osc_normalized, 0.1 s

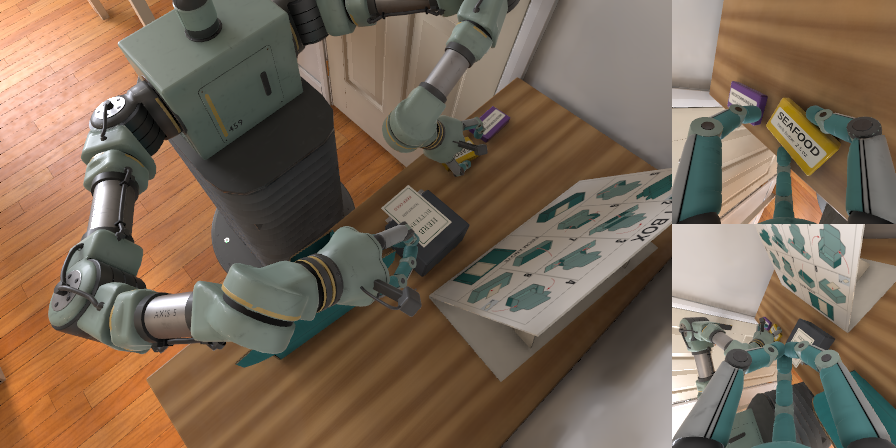R 572 -27 283, 8 83 -56, -6 -55 -83, 0, tips 0 -7 146, 6 5 147, -7 5 146. L 432 316 29, 15 65 -74, 76 -56 -33, 60, tips 0 37 147, 33 -19 146, -33 -20 147. Base. Camera 695 -210 804, -36 23 -90, 65 75 -7

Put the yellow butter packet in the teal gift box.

[0.000, 0.000, 0.000, 0.000, 0.000, 0.000, 1.00, 0.000, 0.000, 0.000, 0.000, 0.000, 0.000, 0.000, 0.000, 0.000, 0.000, 0.000, 0.000, 0.000, 0.000, 0.000, 0.35, 0.000, -0.022, -0.006, -0.026, 0.017, -0.006, 0.028, 0.019, -0.006, 0.000, 0.000, 0.000]
